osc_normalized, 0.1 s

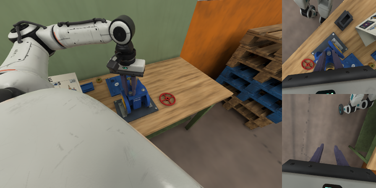R 382 -588 1128, 1 0 -100, 40 92 0, 45. L 334 292 989, 0 1 -100, -50 87 1, 26. Base. Head 40 49. Camera 130 50 1328, 50 43 -75, 64 -76 0

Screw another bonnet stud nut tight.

[0.000, 0.000, 0.000, 0.000, 0.000, 0.000, 0.29, -0.002, -0.001, -0.001, 0.003, 0.002, 0.324, 0.59, 0.000, 0.000, 0.000, 0.000, 0.000]
